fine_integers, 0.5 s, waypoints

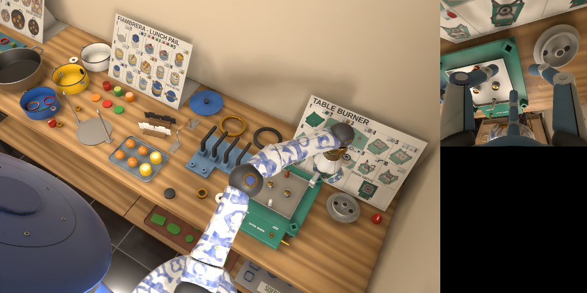R 650 -147 997, 0 1 -100, -71 -71 -1, 60, tips 0 -38 146, 33 19 147, -32 19 147. Base. Camera -85 -157 2079, 50 29 -81, 50 -86 1
64984,-14687,99665,-28935,11964,137,5954,0,-3803,14645,3286,1863,14663,-3244,1883,14699,0,0,0

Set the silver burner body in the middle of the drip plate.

64797,-20636,98853,-28573,12828,75,7315,0,-4623,14644,3986,2315,14663,-4009,2318,14698,4,0,1
